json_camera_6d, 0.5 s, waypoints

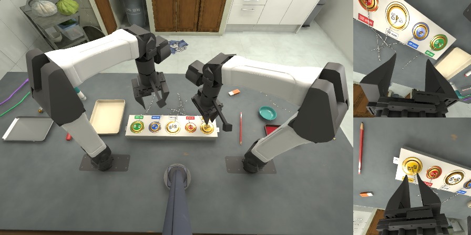R 134 17 610, -1 50 86, -88 40 -24, 23. L -89 -51 596, -1 51 86, -96 24 -15, 75. Camera 629, 0 -51 -86
{"right": {"position": [0.134, 0.017, 0.610], "rotation": [0.469, 0.765, -0.442, -0.883, 0.401, -0.244], "gripper": 0.023}, "left": {"position": [-0.089, -0.051, 0.596], "rotation": [0.282, 0.826, -0.488, -0.959, 0.237, -0.154], "gripper": 0.075}}

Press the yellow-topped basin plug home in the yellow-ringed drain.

{"right": {"position": [0.134, 0.025, 0.624], "rotation": [0.469, 0.765, -0.442, -0.883, 0.401, -0.243], "gripper": 0.023}, "left": {"position": [-0.089, -0.052, 0.596], "rotation": [0.282, 0.826, -0.488, -0.959, 0.237, -0.154], "gripper": 0.075}}
